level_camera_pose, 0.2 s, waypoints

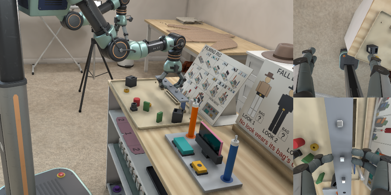R 159 552 1355, 1 100 0, 95 -1 32, 39, tips 0 -28 129, 12 28 130, -12 28 130. L -123 426 1744, 0 100 0, 61 0 -80, 126, tips 0 75 145, 12 -74 147, -12 -74 147. Base. Camera 643, 3 41 91, 100 -8 0
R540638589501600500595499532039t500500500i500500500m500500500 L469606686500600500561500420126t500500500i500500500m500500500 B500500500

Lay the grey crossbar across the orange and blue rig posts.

R547633576501600500595499532024t500508497i500494498m500494498
